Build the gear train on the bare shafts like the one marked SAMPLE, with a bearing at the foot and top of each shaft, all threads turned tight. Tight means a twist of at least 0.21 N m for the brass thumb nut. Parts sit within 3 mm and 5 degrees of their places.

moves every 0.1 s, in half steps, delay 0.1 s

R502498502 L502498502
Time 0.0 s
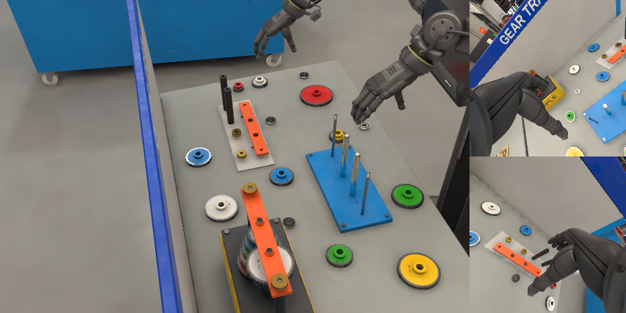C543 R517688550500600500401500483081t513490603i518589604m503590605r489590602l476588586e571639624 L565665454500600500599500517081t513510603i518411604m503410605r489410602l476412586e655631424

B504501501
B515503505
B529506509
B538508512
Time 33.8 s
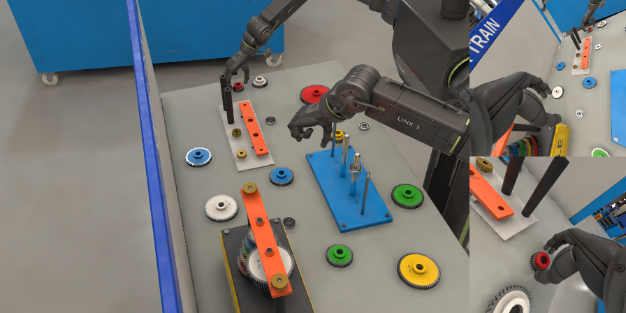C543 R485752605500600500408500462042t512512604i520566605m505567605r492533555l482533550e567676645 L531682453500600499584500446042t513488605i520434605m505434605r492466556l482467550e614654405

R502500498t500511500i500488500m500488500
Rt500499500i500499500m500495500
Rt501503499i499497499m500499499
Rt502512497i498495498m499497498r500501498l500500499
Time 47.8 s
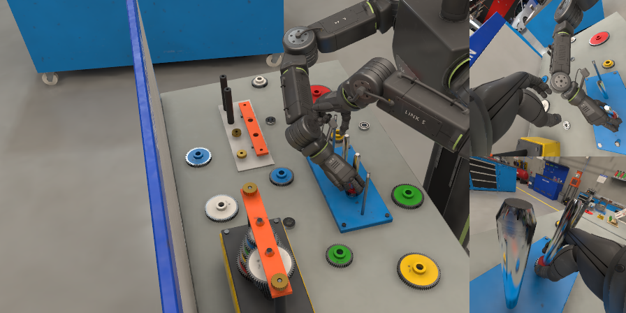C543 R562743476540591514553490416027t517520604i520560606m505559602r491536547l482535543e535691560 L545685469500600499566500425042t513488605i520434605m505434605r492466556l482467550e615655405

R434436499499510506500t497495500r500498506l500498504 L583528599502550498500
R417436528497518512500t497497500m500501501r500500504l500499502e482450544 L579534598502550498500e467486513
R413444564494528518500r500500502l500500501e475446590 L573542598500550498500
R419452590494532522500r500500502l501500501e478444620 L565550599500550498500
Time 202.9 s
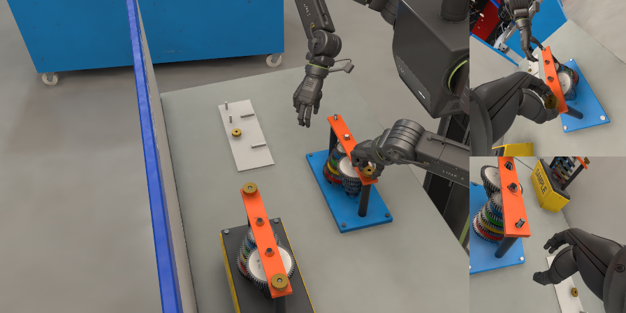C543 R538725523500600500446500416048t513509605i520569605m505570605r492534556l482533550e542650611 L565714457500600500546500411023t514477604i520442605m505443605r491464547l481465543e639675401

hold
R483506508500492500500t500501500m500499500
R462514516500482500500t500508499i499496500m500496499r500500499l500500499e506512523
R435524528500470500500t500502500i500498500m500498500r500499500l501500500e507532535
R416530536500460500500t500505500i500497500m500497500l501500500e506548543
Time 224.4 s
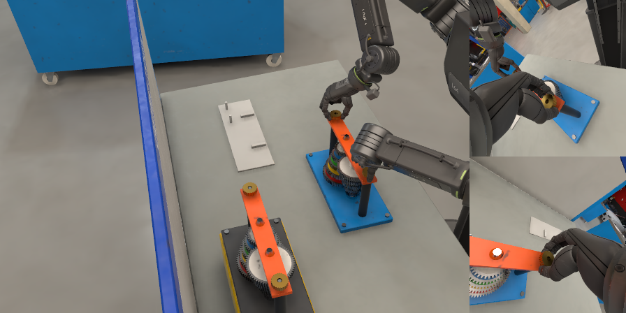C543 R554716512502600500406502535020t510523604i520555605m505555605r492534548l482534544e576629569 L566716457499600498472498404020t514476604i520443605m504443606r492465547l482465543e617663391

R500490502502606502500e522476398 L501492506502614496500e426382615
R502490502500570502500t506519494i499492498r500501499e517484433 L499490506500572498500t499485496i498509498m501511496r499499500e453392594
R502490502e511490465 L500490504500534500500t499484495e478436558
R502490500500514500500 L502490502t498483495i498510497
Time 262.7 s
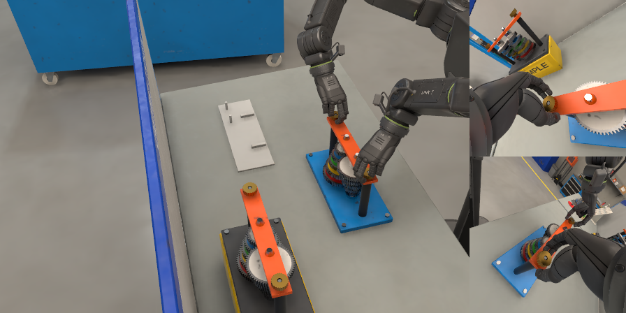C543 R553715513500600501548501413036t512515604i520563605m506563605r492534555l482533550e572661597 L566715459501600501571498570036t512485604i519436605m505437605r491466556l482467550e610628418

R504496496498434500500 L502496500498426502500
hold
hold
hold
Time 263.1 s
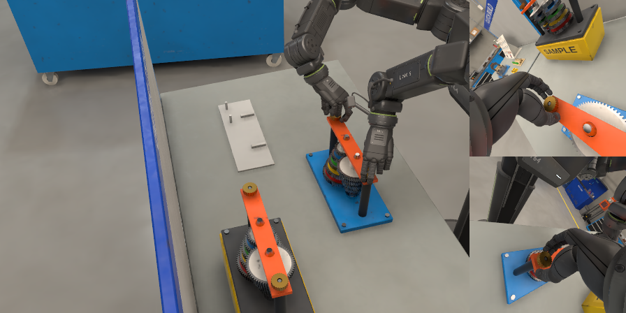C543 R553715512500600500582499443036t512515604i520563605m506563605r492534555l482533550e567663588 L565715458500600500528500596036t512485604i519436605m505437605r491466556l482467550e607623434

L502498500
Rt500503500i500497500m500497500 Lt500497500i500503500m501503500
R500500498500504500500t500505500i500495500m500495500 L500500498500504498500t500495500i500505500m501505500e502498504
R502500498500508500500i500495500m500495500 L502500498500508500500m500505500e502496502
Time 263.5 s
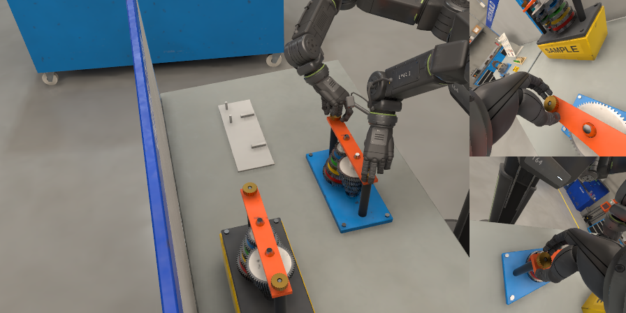C543 R554715512500600500583500444034t512516604i520563605m506563605r492534555l482533550e567663588 L566715458500600500527500596035t512485604i519437605m505437605r491466556l482467550e607623434

R502500500500514500500t500504500i500495500m500495500 L502498498500514500500t500496500i500505500m500505500
R502498500500524500500t500504500i500501500m500499500 L504498498500526500500t500496500i500505500m500501500
R502500500500552500500t500501500i500501500 L502498498500558500500t500499500
R502500500502582500500t501506499i500495499m499495498l500500499e533488555 L502500500500594500500t500493498m500504498r500500499l501500499
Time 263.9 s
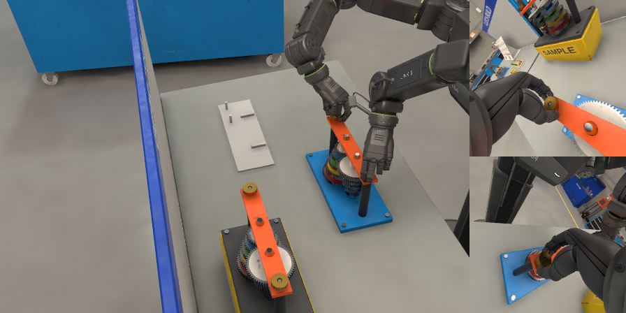C543 R554715512500600500578499438026t512520604i520559606m506559606r492534555l482533550e568663589 L565715458500600500534500594026t513481605i520443606m506442606r491466556l482467550e607622434

R502498500500604502500t502513497i499490498m499490497r500500498l500500498 L504500500500620500500t501485496i499506498m499508497r500500497l501500498e542518396
R504498500500612502500t502519494i499487497m499488496l501500498 L506500501500634500500t501478493i499508497m499510496e545562346
R502496498498616500500i498488497r500500498l501500498e547458551 L506498501502638500500t500480494l501500498e551608312
R500496498498616500500r500500498l501501498 L502498498502638502500t498481494i499510497m500511496r500500498l501500498e563640311
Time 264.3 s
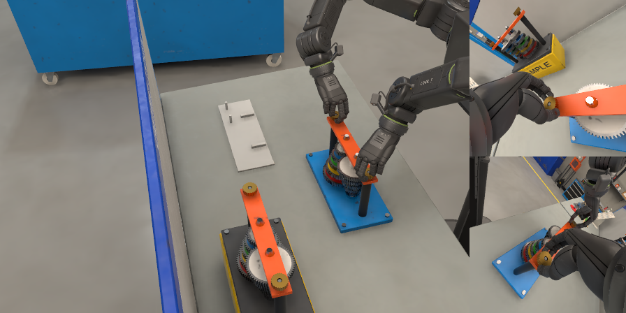C543 R554715513499600501538501407022t512523604i521558605m505558605r492534554l482533549e574660598 L566715458501600500581499559023t515478604i519444605m505442605r491466553l482467549e613624420

R502496498498616500500r500500498e534456523 L502498496502638504500m501512496r500500498e574636342
R502496500498614500500m500492497r500500498l500500498e521474512 L502498496500638504500t497482494r500500498l500500498e576616383
R502496500498612500500r500500498l500500498 L502498496500634502500
R500496498496608502500 L500498498502628502500r500500498l500500498
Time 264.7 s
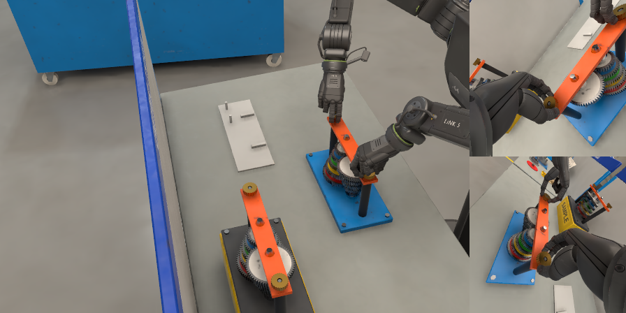C543 R554715512500600502473502404022t512522604i520558605m505556605r492534552l483533546e580653604 L566715458502600499599498484022t515478604i520444605m505442605r492466551l483467547e623645393

R500496498496582504500r500500498l500500498 L498496498506596505500
R498494498496548504500
Rt502519494i498490497r500500498l500501499 Lt494482494r500499498l500499499
L500496500502508502500
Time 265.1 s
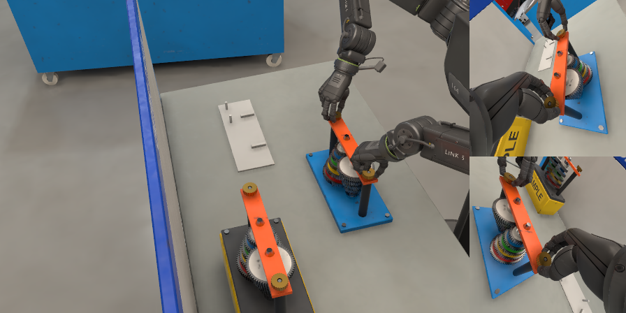C543 R554715512500600500430500428022t512522604i520557605m505556605r492534549l482533544e580651602 L566715458500600500574499432022t518478604i520444605m505444605r492466550l482467545e629652387

Lt492481494m500509497l500499499
Rr499501499l500501499
Lt491481493r500499499l500499499
R500496500500516500500t504526490i498488496m500490495 L500498500500516498500t492475490i499513496m500512495e495524493
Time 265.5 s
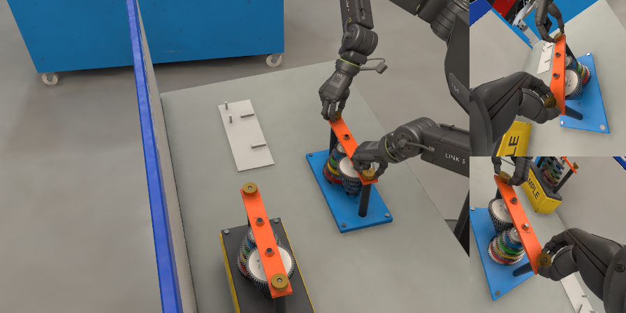C543 R554715512500600500429500430022t511522604i520557605m505556605r492534548l482534543e579651601 L566715458499600500571501430022t517478604i520444605m505444605r492466548l482466544e629652387

R500498500500554500500t504528489i498487496m500489495r500501499 L500498498498554498500t492473489m500513494
R500498498500582500500t505530488i498484495m500486495 L500498498500582500500r500499499
R498496498500572500500 L498498498502572500500m499514494
hold
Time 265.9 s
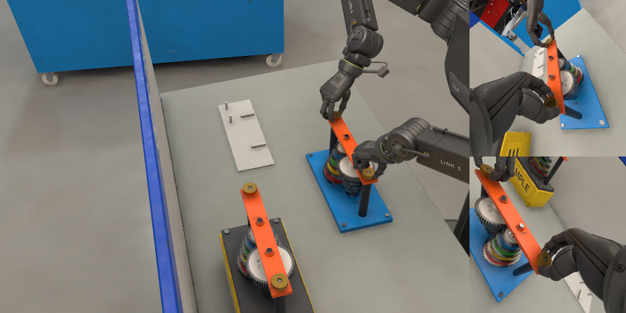C543 R554715512500600500415500448021t511522604i521557605m505556605r491536547l482535543e577649597 L566715458500600499554499416021t517477604i521445605m505443605r492464547l482465543e628657386

hold
Rt507529489i496487496 Lt490474489
Rt508527490i496488496m499488495
Rt508524492i497489497m500489496 L498498500500502500500
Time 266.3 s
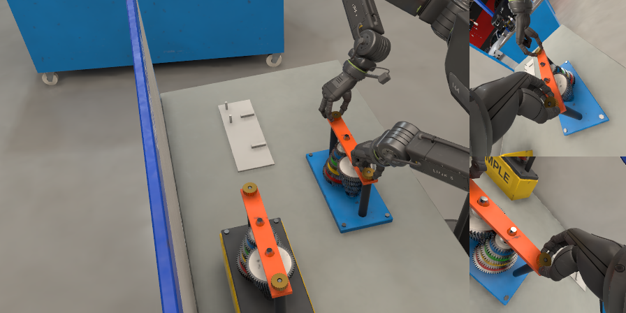C543 R554715512500600500407500464021t509522604i521555605m505556606r492536547l482535543e575648593 L566715458500600500538500407020t517477604i521445605m504444605r492464547l482465543e626660386

R500498500500528500500t507523493m500490496e493478469 L498498500500530500500
R500498500500572498500t506522493i498489497e490436415 L498498500498574500500t489474489m501514494
R500498498500584500500e492424399 L496498500500584500500
R500498500500562502500t506520494i498490497m500491497 L496498500502562500500t487474489
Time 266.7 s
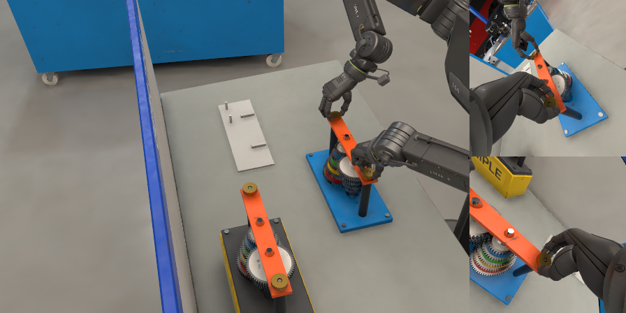C543 R554715512500600500402500478022t511522604i521556606m505556606r492536547l482535543e574645589 L566715458500600499524499403020t517477604i520445605m504444605r492464547l482465543e624661387

Rt507521493m500491496
Ri498490497
Rt508522493m499490496
Rt509526491i497487496m499488496
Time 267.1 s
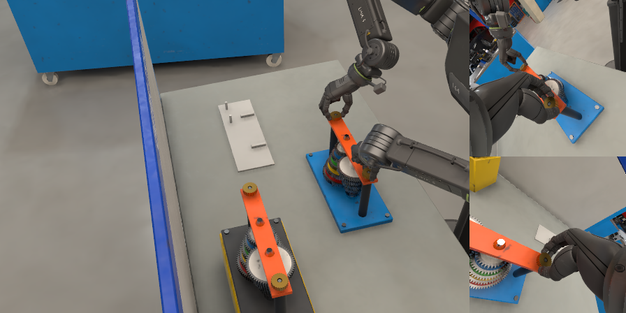C543 R554715512499600500400499504022t510521604i521556606m506556606r492536547l482535543e573638580 L566715458500600500498500400020t516477604i521445605m505443605r492464547l482465543e620663388

R500498500500510498500t509529489i497486495m499487495e504484482 L496498502500512500500
R500498500500550498500e513446427 L496498502498552500500
R500498500500584498500t510527489e526422382 L496498502500584500500
R500496500502576500500t511527490 L500498502500576498500
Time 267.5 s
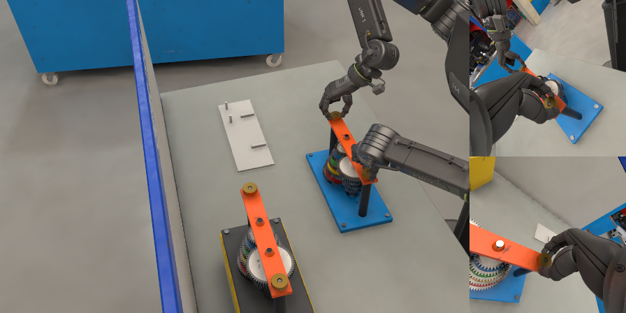C543 R554715512500600500401500512022t509522604i520556606m505556606r492536547l482535543e574635576 L566715458499600500490500401021t513478604i521444605m504443605r492464547l482465543e618664389

Re516464435 L504498500t503479492i497515495
R502496498t513528490i498489497m500490496 Lt516486496i497516495m500513495
Rt513527491m500493497 Lt513498502i498513497m500509497
Rt514525492i498490497m500494498 Lt511505505i498510498m500506498
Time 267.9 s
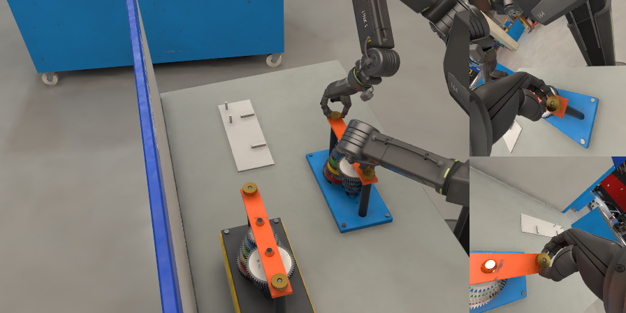C543 R554715513500600500410500543020t508521604i520555605m505553605r492536547l482535543e577627564 L565715459500600500459500409000t502455595i520446605m505450604r492464547l482465543e611665394

R503498494500502500500t514522493i498491497m500496498 L507498491500502498500t509509505i498507498m500504497
R503498494500530500500t513519494i498492497m500497498e512482461 Lt509511505i499505498m500502498r500500501
R501498494500574500500t512517496i498493498m500497499e524470418 Lt507519507i500498500m500494500l501501503
R501498492500584500500t512518495 Lt508527508i500490500m500487501r500502505l501502506
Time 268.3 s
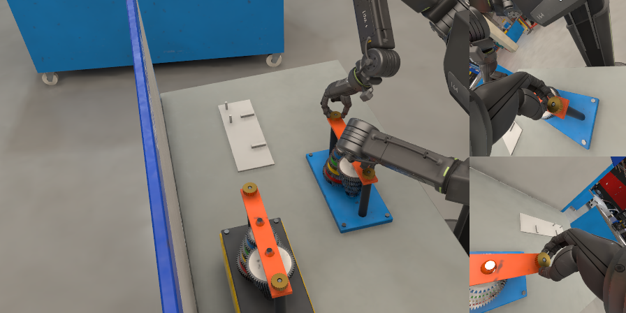C543 R554715513500600500412500547021t509521604i520556605m505553605r492536547l482535543e578626562 L565715460500600500457500409000t503456596i520447605m505450604r492464547l482465543e611665394

R499496490500562500500t514527490i499489497m499494498e512490441 Lt509529508i500489500m500486501r500502507l500501504
Ri499487496m499493497 Lt514530507i500491500
Rt517525491 Lt516529505r500500504l500500501
Rt514524491i498487496m500493497 Lt518527503l501501502
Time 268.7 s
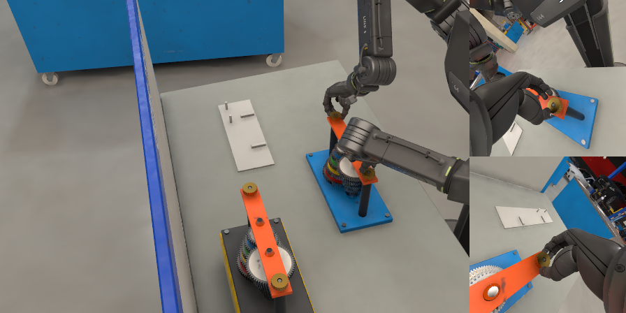C543 R554715513500600500434500575020t509522604i520556606m504554605r492536547l482535543e580623551 L566713459499600500457500410023t502472601i520437605m505436605r492466554l482467548e611665394

Lt509512500
Lt499496500
Lt495491500
L500500502t495492500l500499501
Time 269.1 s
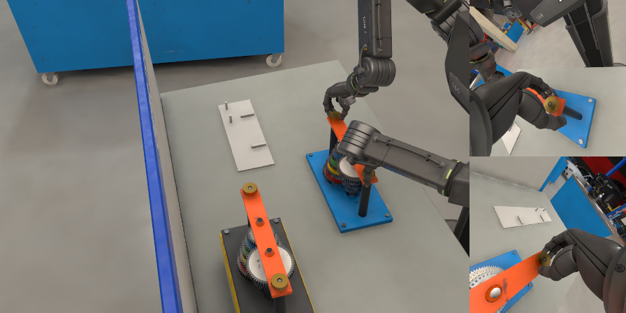C543 R554715513500600500435500576021t510522604i520557606m504554605r492536547l482535543e581623551 L566715458500600500458500409047t518495604i520435605m505435605r492466556l483468549e612665394

L498500502
Lt499498500
hold
hold
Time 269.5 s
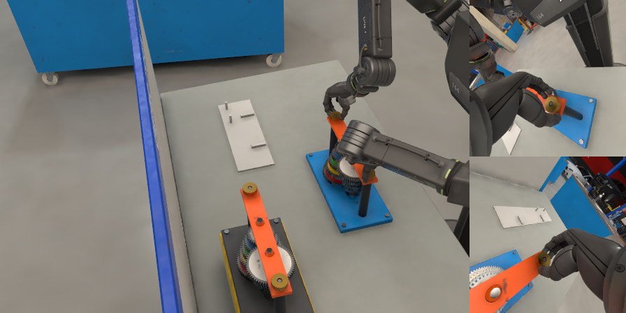C543 R554715513500600500435500576021t510522604i520557606m504554605r492536547l482535543e581623551 L566715458500600500458500409039t513487604i520435605m505435605r492466556l482467550e611665394

R496500496500492500500t510518495i498490497m500494498 L500498500500492500500
R496500496500478502500t503505499i499497499m500498499 L500498500500480500500t500492500i500504500m500504500r500500499l500500499
R496498498500444502500t500499500i500501500m500501500 L500500500500450502500t500498500i500501500m500501500r499500500
R496498498500408500500t500499500i501501500m500501500 L502500500500422502500t500491499i499505500m500505499r500500499
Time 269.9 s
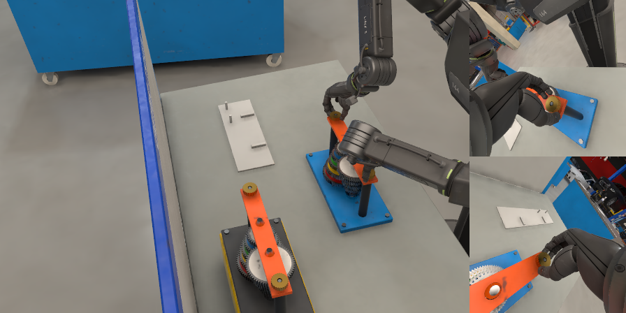C543 R554715513500600500430500571023t510520604i519557606m504555605r492536547l482535543e581623551 L565715459500600500464500407033t513483604i520437605m505437605r492466555l482467550e612665394

R500500498500382500500t501499500i501502500m500502500e498508600 L502498500500402500500t500502500i500499500m500499500r500500501e564482460
R506500501500370500500t502500500i500503500m500502500e480548645 L504498500502392500500
R508500503498366500500t502497500i500506500m500506500r500500501l500500501e468594680 L504496504502390500500t500505501l500500501
R504500504498366500500t502496500m501506500r500499503l500499503e471632694 L503496506502388500500
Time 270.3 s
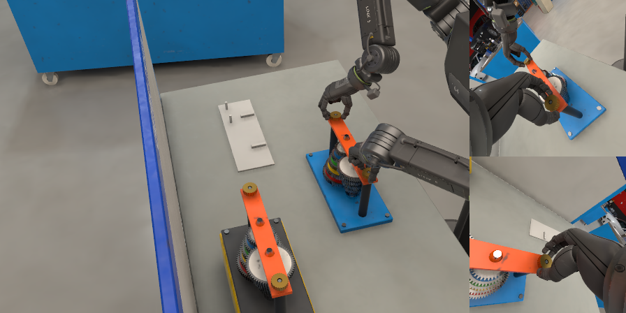C543 R554715511501600501401501514029t511518605i520560606m504558606r492536547l482535543e580624565 L565715457500600499518499402034t513483604i520437605m505437605r492466556l482467550e621663388

R501498506498366502500t502497500m501505500r500497504e492636680 L501496506502388500500t500501500
R499498506498374504500t501499500r500499505l500498504e512614644 L502496504502394502500r500500499
R497498506498408504500l500500503 L502496502504424502500
Rr500500502
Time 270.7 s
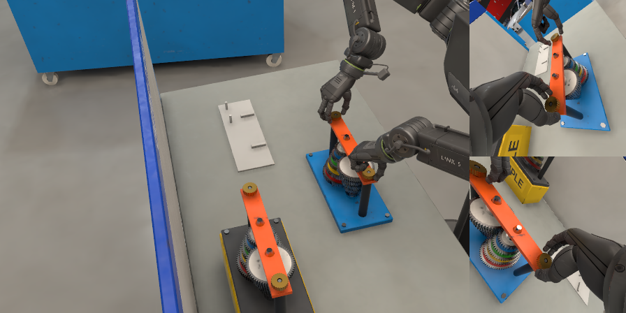C543 R554715512501600501417501444037t512514605i520564606m505564606r492534552l482533547e578643594 L565715458500600499572499430036t513485604i520436605m505437605r492466556l482467550e628654386

R500498500498480502500r500500502l501500501
Rm500499500l500500501
Rr500500502l500500501
Rl500500501
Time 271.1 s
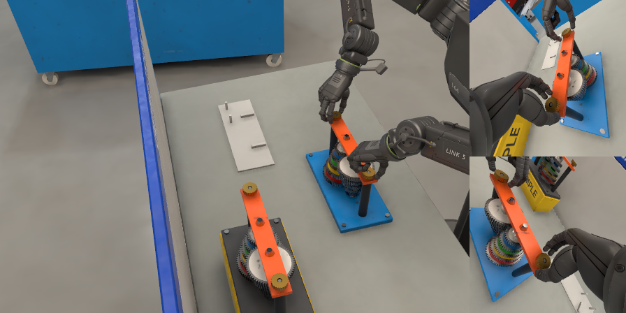C543 R553715512500600500426500432037t512514605i520564606m505564606r492534554l482534549e579648600 L565715458500600501579501439036t513485604i520436605m505437605r492466555l482467550e629652387

R504498502500502500500t500506500i500494500m500494500l501499501 L504498500498502500500t500495500i500505500m500505500
R504498502500506500500t500511500 L504500500498506500500t500490500i500510500
R504498502500512500500t500505500i500494500m500494500 L504500500500512500500t500496500i500505500m500505500
R502500500500518500500t500501500i500496500 L504500500500516500500t500502500i500505500m500505500
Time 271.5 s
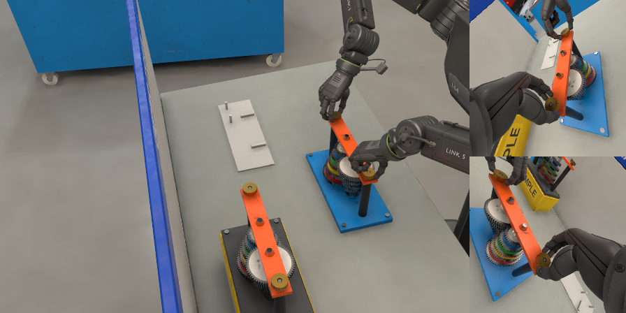C543 R554715512500600500425500434027t512519605i520559606m505558606r492534555l482533550e579648600 L565715458500600500578500438027t513481605i520443605m505441605r492466555l482467550e629652387

R502500500500532500500t501508498i500495499m500496499 L502500500500532500500i500501500m500505500
R502500500500554500500t502520494i499491497m500492496r500500498l500500498 L502500500500554500500t501488498i499505499m500504499r500500499l500500499
R502500500500574500500t504530488i498486495m500488494 L502500500500574500500t502476493i498510497m500508496r500500497l500500498
R502498498500586500500t504525491i498488496m500490495r500500497l501500498e469470425 L502498500500586500500t502473491i498512496m499510495l501500498
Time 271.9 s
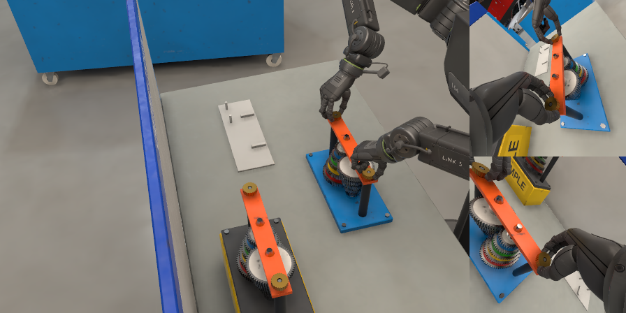C543 R554715512500600500413500451022t511521604i521557605m505556605r492534554l482533549e578647597 L566715458500600499563499423024t514481605i520444605m505444605r492466555l482467550e629654386

R500498500500574502500t506524491l501500498e477464425 L502498500502576500500t500475492i499513496l501500498
R500498500500548502500t510527490i497487496m499487495r500500498 L502498502502550500500t498480494m500508497r500500498l501500498
Rr500500498l500500498 Lt496481494r500500498
R502496500t513527490m500489496r500500498l500500498 Lt495478493i498515496m501508497r500500498l500500498
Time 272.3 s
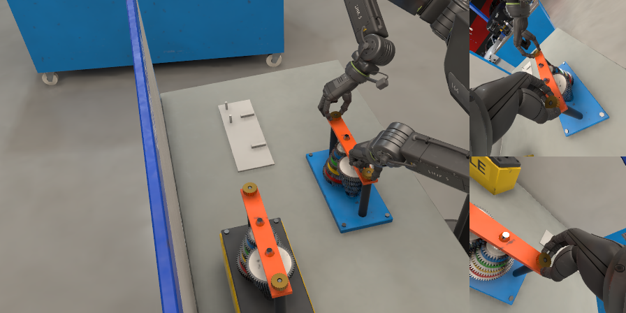C543 R554715512500600500401500487020t506522603i520555605m505555604r492533552l483533546e574642587 L565715458500600500530500405021t517479604i520444605m504446604r492466552l483467547e625659386

Rt514527489m500490496r500500498 Lt495475491i498515495m501509496r500500498l500500498
Lt496472489i497516494m501511495r500500498
R502498498500508500500t515527489r500501498l500501499e499490486 L504498502500508502500t495472489r500500498l500500498
R502498498500546498500e504450434 L504498502500546502500i498516494m500510496r500499498
R502498498500582498500t515527489i497486495l500501499e514416383 L504498500500582500500t494471489l500499499
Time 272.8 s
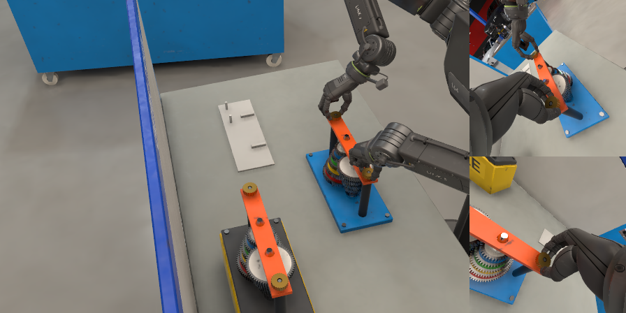C543 R554715513500600500401500489020t506523603i520556605m505555604r492533549l482533544e574641585 L565715458500600500528500404021t517479604i519445605m505446604r492466549l482467545e624660387

R502498496500576500500e515424389 L504498500502578500500
R500496496502548502500t516526490i497484495r499501499l500501499 L500498500502550500500
Lt491473489i497513496m501512495r499499499l500499499
R500498496500508500500t518526489
